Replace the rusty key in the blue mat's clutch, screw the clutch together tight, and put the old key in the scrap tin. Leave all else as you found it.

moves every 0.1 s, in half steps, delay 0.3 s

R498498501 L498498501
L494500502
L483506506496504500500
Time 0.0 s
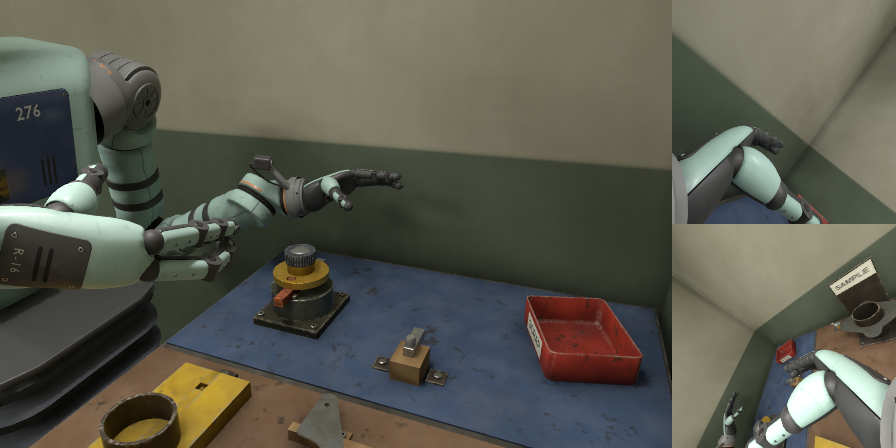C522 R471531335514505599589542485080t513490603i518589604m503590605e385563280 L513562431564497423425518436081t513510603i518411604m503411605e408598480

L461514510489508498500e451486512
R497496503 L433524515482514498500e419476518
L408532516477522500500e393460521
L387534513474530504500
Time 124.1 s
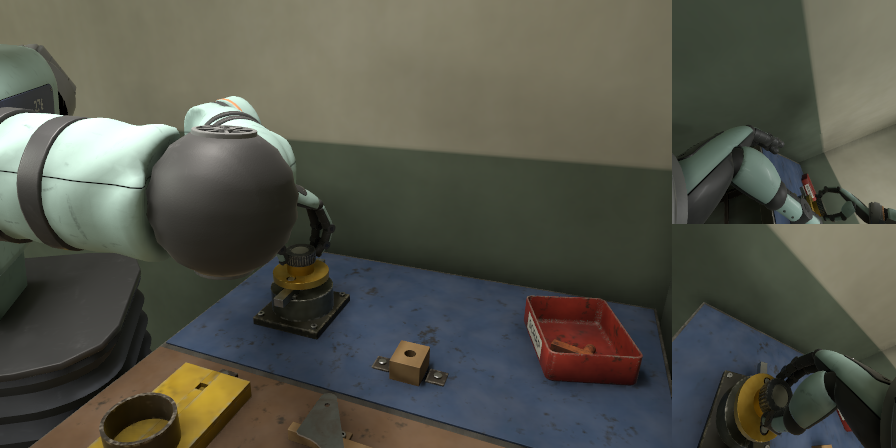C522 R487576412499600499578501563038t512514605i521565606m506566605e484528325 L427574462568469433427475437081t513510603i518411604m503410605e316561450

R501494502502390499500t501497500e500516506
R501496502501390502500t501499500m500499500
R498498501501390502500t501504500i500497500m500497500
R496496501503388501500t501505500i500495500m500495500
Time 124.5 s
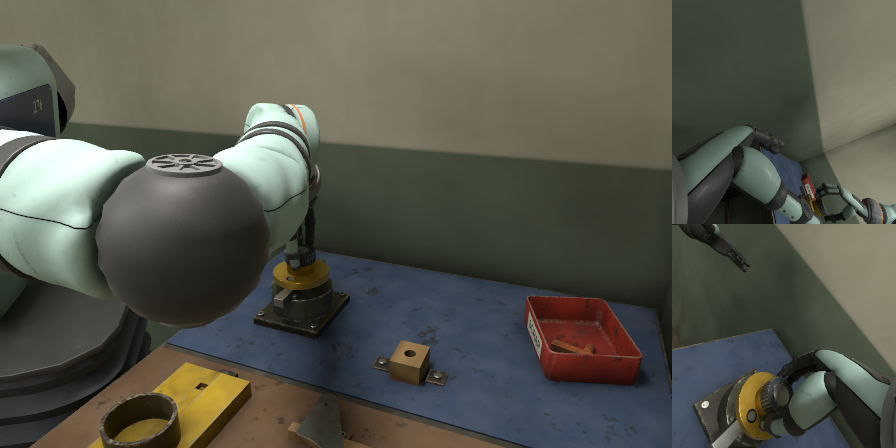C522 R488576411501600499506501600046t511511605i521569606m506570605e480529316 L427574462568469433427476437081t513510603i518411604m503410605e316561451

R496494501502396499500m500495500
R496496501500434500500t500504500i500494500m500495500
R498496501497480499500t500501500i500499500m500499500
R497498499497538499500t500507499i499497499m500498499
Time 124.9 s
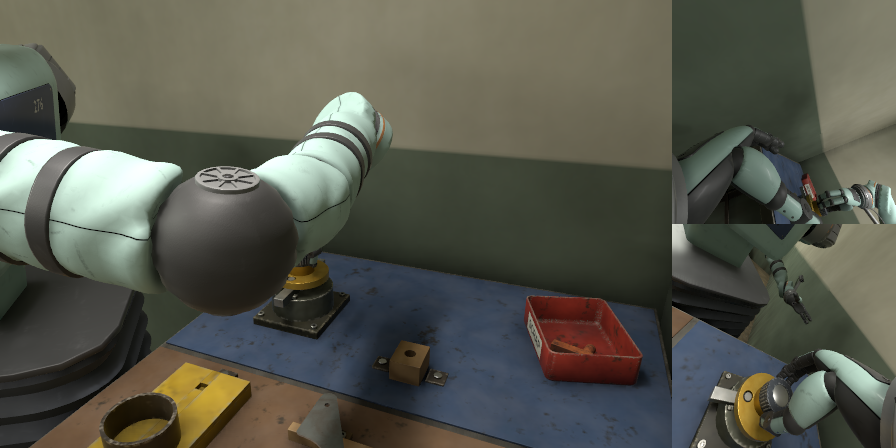C522 R488576412500600501431499572040t512513605i520566606m506567605e483534326 L428574462568469433427475437081t513510603i518411604m503410605e316561451

R497498497499586498500t500516497i499494498m499495498
R497498497499606498500t501517496i499492498m499493498
R497496499502610499500t502518496i499492499m500493498
R497496499502610499500t503519496i499490499m500491498
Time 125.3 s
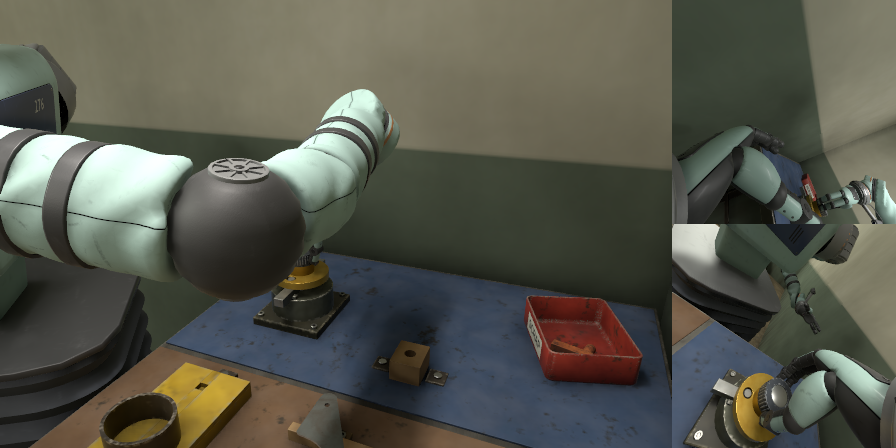C522 R488576412500600499433500574037t512514605i520563605m506564605e484534330 L427574462568469433427475437081t513510603i518411604m503410605e316561450

R497496499500610500500t503519495i499489498
R498496501500610500500e503486503
R498496501502610499500t503517496i498490498
R497496499501610497500
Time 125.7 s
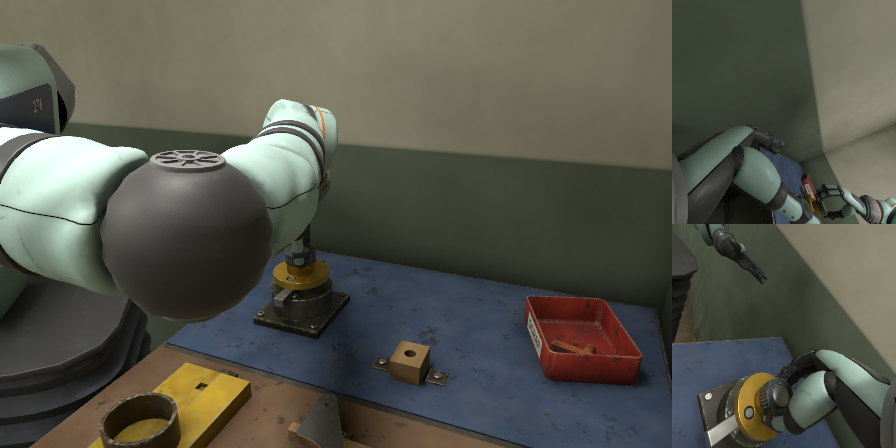C522 R487576412500600499509501600034t512517604i520563605m505564605e481529317 L427574462568469433427476437081t513510603i518411604m503410605e316561450

R497496499499604498500t503512498i499493499m500494499
R500496500499568498500t500504500i500497500m500498500
R499496498499520498500t499500500i501500500m500501500
R497496499499462498500t500499500i500501500m500502500
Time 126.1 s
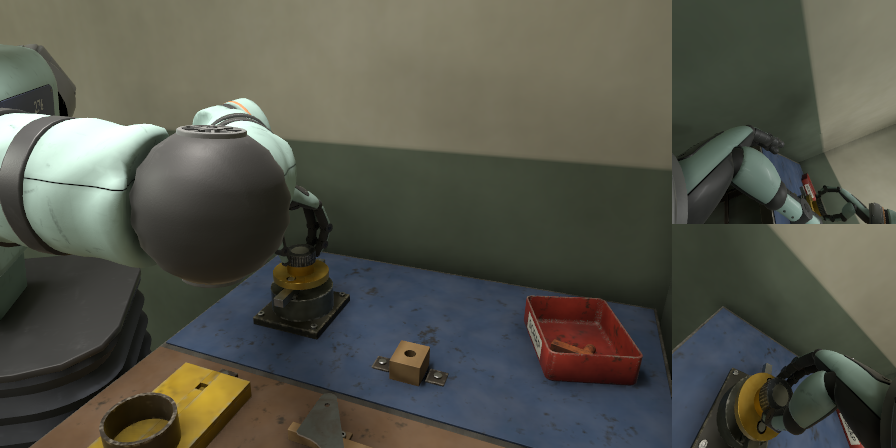C522 R487576412499600500579501561034t513517604i520563605m505564605e483527322 L428574462568469433427476437081t513510603i518411604m503410605e316561451

R497498499500414500500t500499500i500502500m500502500
R499498496500394500500t500498500i500503500m500502500
R499498496500390500500t499496500i500504500m500504500
R499496498502390499500
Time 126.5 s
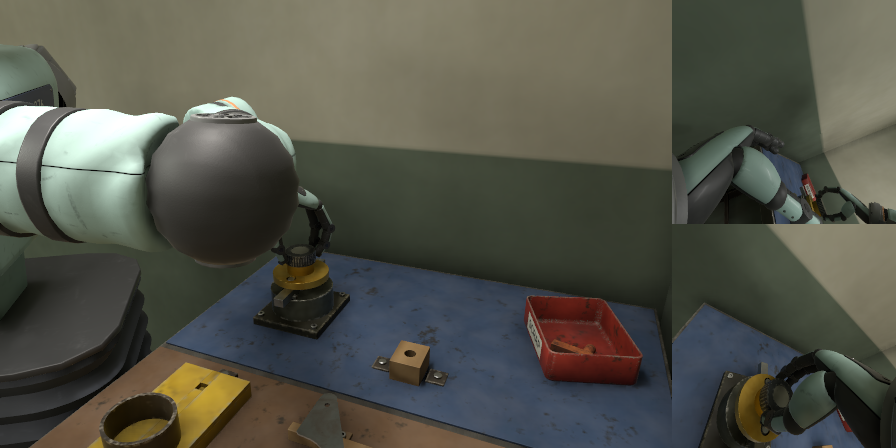C522 R487576412499600500578501563038t513514605i521565605m505566605e484526326 L427574462568469433427476437081t513510603i518411604m503410605e316561450

R503494501502390499500t500498500
R501496502502388499500t500499500m500499500
R499496503501388502500t501504500i499497500m500497500
R498496501501390502500t501506500i499495500m500495500
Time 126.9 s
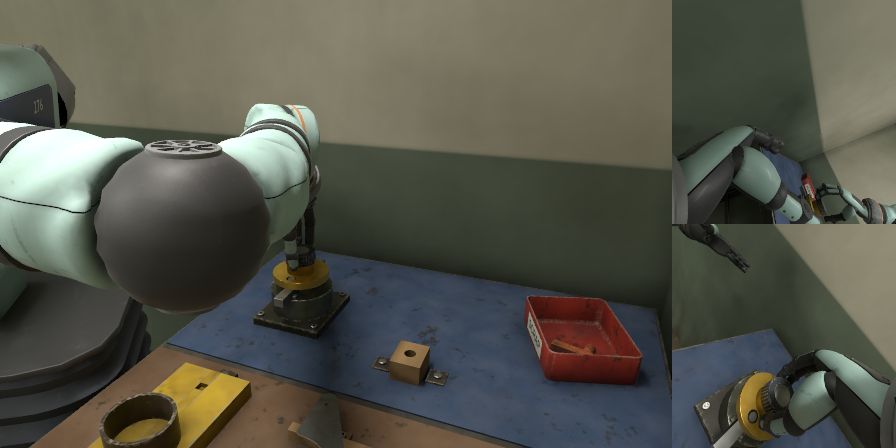C522 R487576411500600499507501600045t512511605i521568605m505570605e481527316 L427574462568469433427476437081t513510603i518411604m503410605e316561451

R498496501502396499500m500495500
R498496501502432499500t500504500i500495500m500495500
R498496501500472500500i500498500m500499500
Rt500512498i500495499m500496499
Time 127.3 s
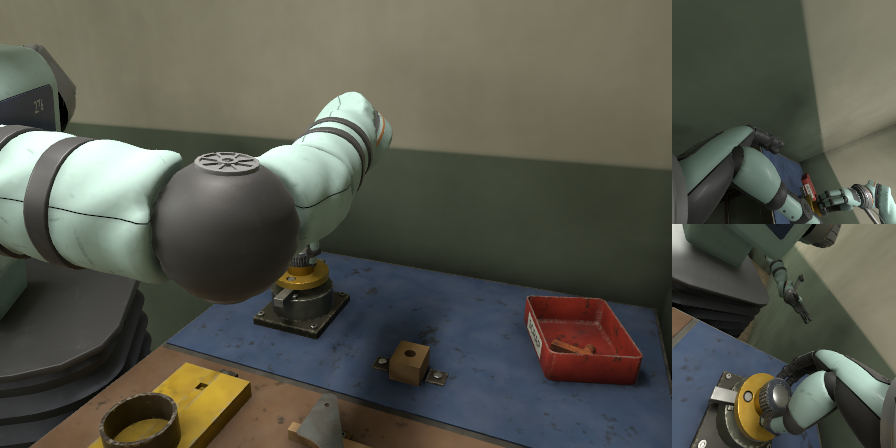C522 R488576412499600500431499572039t513514605i520565606m505566605e484532326 L428574462568469433427475437081t513510603i518411604m503410605e316561450

Rt500520495i499491498m500492497
R497498499497500499500t500516497i499493499m500494498
Rt500516496i499492498m500492498
R496496501499506498500t500515497i499492499m500493499
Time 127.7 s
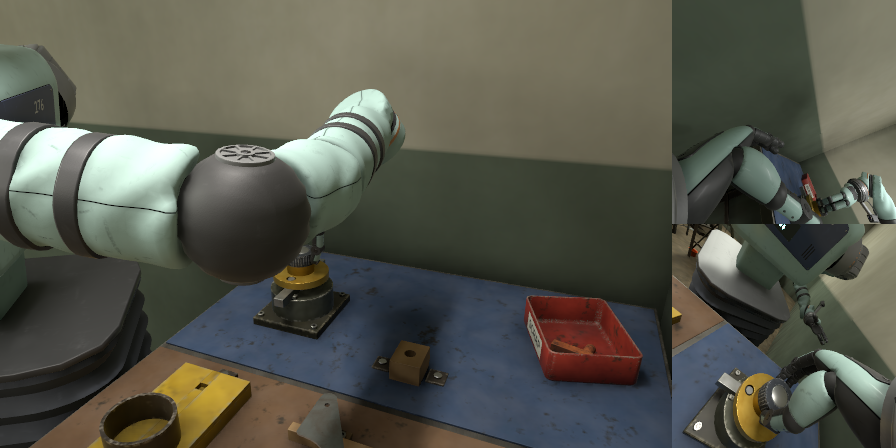C522 R488576412499600501417499556036t513515605i520563605m505564605e485532333 L427574462568469433427476437081t513510603i518411604m503410605e316561450

R497498499500542500500
R497498499500580500500i499493499
R497498499499596498500t501515497i499494499
R499498498502600499500t502516497i499493499
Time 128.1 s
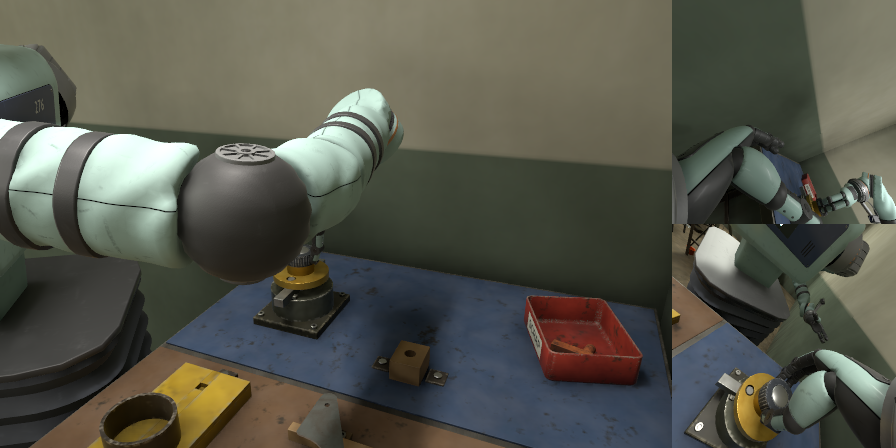C522 R488576412500600500420500561035t513515605i520562605m505563605e485532333 L427574462568469433427476437081t513510603i518411604m503410605e316561450

R500498500502600499500t502517497m500493498
R500498500500600500500t502517496i499492499m500492498
R497498499500600500500e497478493
R497498499500594500500t501512498i499494499m499494499
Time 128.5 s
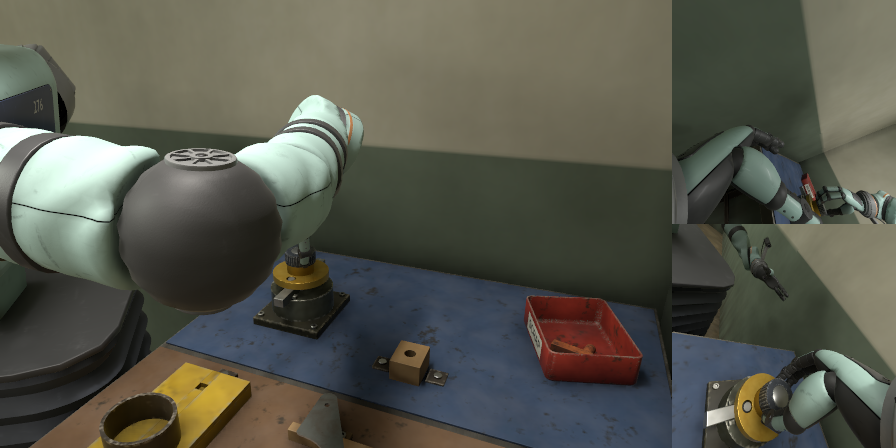C522 R487576412500600500480500598035t512516605i520563605m506564605e482530320 L427574462568469433427476437081t513510603i518411604m503410605e316561450

R500496500502562499500t502504500i499498500m500497500
R502496499502520499500t503499500i500501500m500499500
R499498498498462501500t502499500i500502500m500501500
R499500496498414501500t501498500i500502500m500502500
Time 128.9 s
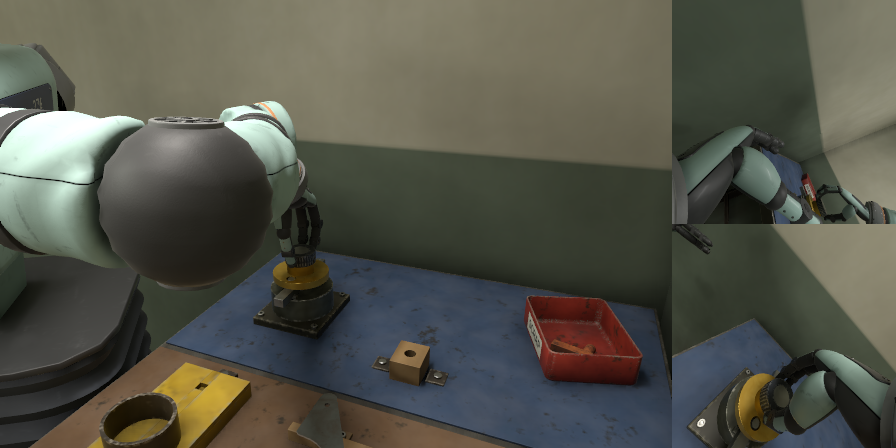C522 R487576412500600500548500588035t510516604i521563605m506565605e481525317 L427574462568469433427476437081t513510603i518411604m503410605e316561451

R499498498500394500500t500498500i500502500m500502500
R500496500502390499500t500503500i499499500m500499500
R499496503502390499500t501509499i499494499m500495499
R496494501501396502500t502517497i499490499m499491498
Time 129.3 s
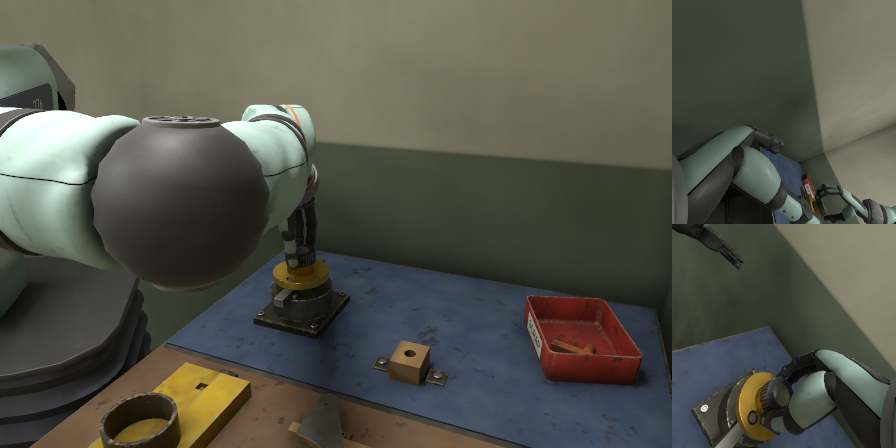C522 R488576411500600499512501599040t512514605i521566606m506567606e481524316 L427574462568469433427476437081t513510603i518411604m503410605e316561451

R496494501501432502500t502522494i499488498m499489497
R496496501502472499500
Rt500523494i499488498m500490497
Rt499521494
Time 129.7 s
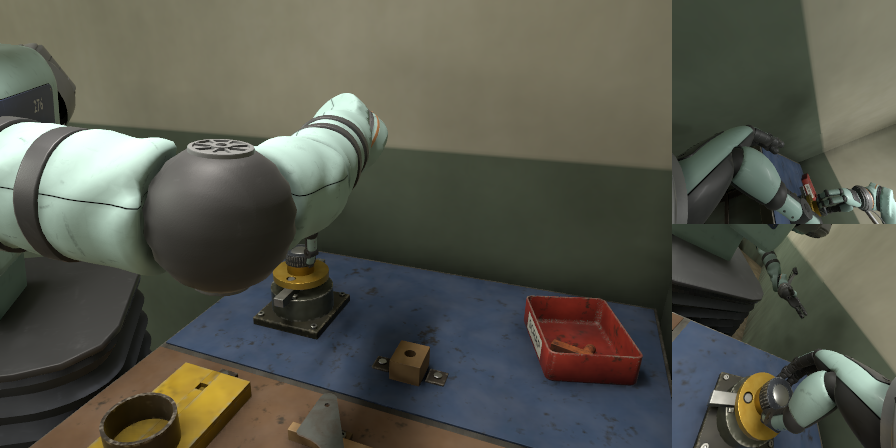C522 R488576412499600500439500580035t514516605i520564605m505564605e483529324 L428574462568469433427475437081t513510603i518411604m503410605e316561450

Rt499520495i499489498m501491498
Rt499518495i499491498m501492498
R496496501500504500500t500521495i498490498
R496496500500524500500t502532489i498484496m500486495
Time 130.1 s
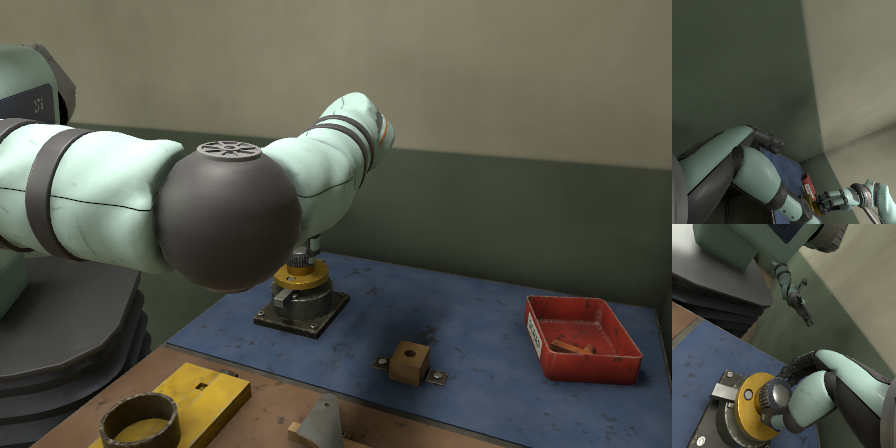C522 R488576412500600501435499576034t513517604i521563605m504563605e484530327 L427574462568469433427476437081t513510603i518411604m503410605e316561450

R497496499500546500500t503537485i498482495m500483494
R498496501500558500500t505538485i498480495m499482494
R498494501500556500500t505531489i498484496m499485495
R498494501500546500500t506528491i497486497m499487496
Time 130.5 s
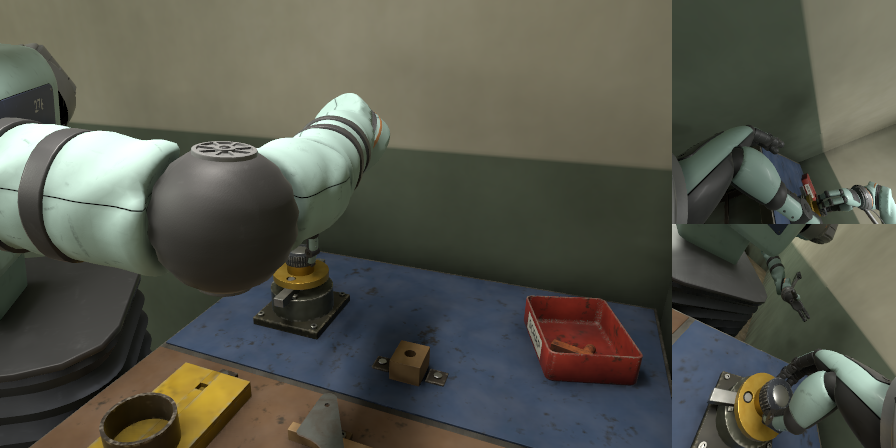C522 R488576412500600500445500583034t510517604i521563605m506563605e483530325 L428574462568469433427476437081t513510603i518411604m503410605e316561450

R498496501500534500500t508531489i497485496m499485495
R498496501500528500500t509535486i497483495m499483494
R498494501500528500500t509538484i497481495m499481493
R500494500500528500500t509538484
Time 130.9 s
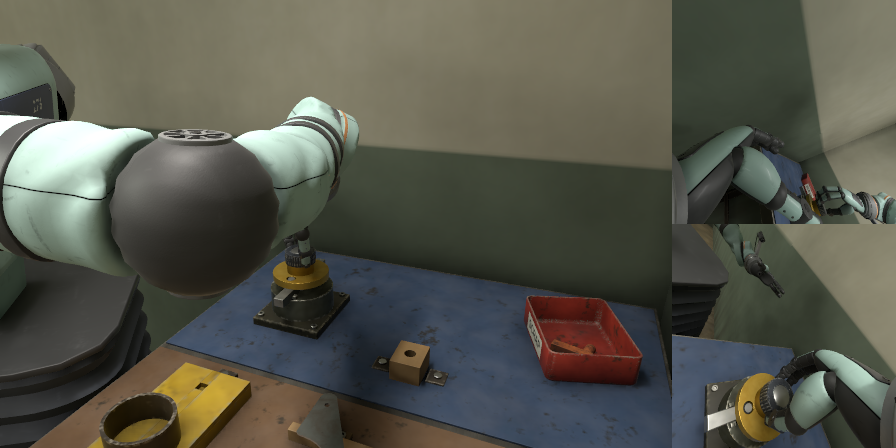C522 R487576412500600500479500598033t508517604i521562605m506564605e482527319 L427574462568469433427476437081t513510603i518411604m503410605e316561450

R498496501500528500500
R498496501499528498500t508535486i497482495m499484494
R498496501500526500500t507533487
R498496501500516500500t506528491i497485497m500487496
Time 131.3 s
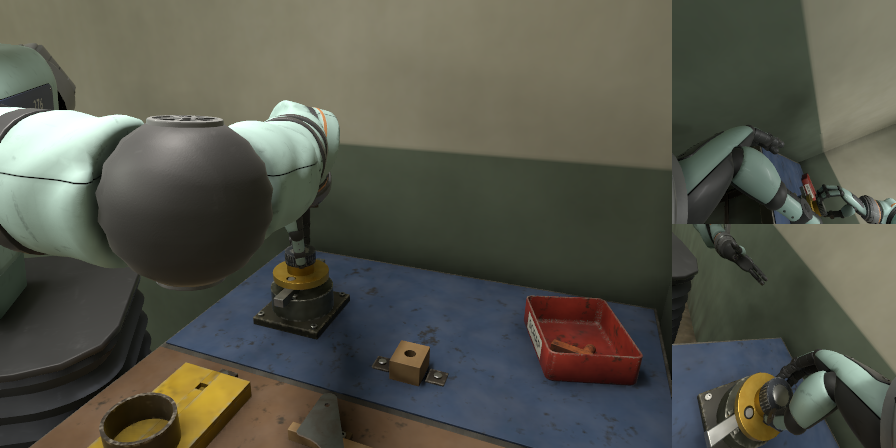C522 R488576412500600500500500600033t511517604i521563605m505563605e481524317 L427574462568469433427476437081t513510603i518411604m503410605e316561451

Rt506530490i498484496
Rt506534487i498482495m500485495
Rt506537485i498480494m500483494
Rt505536486i497481495m500484495
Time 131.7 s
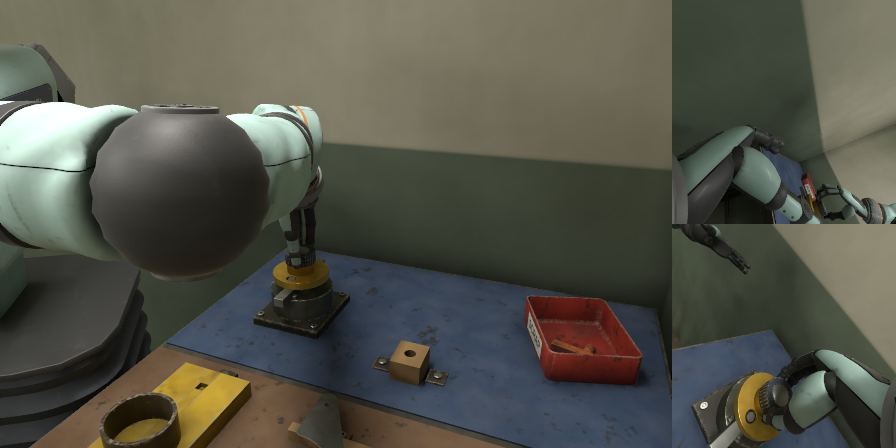C522 R488576412500600500515500599034t512517605i520563605m505563605e481523316 L427574462568469433427476437081t513510603i518411604m503410605e316561451

Rt505532488i497483495m500486495
Rt504528491i498485497m499488497
Rt504530490i498484496m499487496
R498496501500506500500t505535486i498481495m499484495
R498496501500514500500t505538484i498479494m500482494
R498496501500520500500
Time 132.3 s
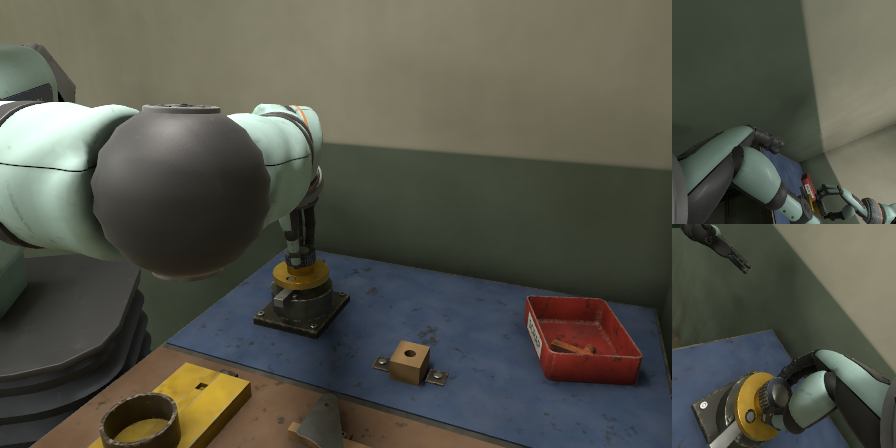C522 R488576412500600500515500599034t513517605i520563605m505563605e481522316 L427574462568469433427476437081t513510603i518411604m503410605e316561450

R498496501500524500500t505535486i498481495m500484495
R498496501500518500500t504528491i498485497m500488497
Rt506531489i497483496m499486495
Rt508535486i497482495m499483494
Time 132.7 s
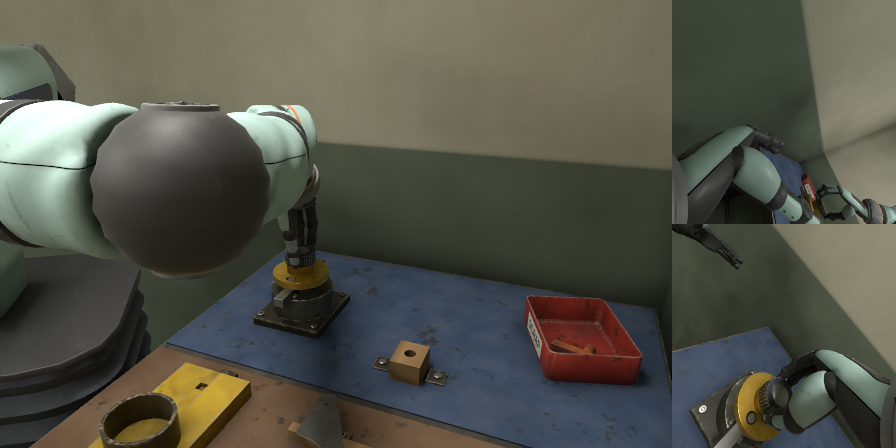C522 R488576412500600500524500597033t512517604i521563605m505563605e481522316 L427574462568469433427476437081t513510603i518411604m503410605e316561450

R498496501499502498500t508538484i497480494m499482493
hold
hold
R500494500500510500500t509538484
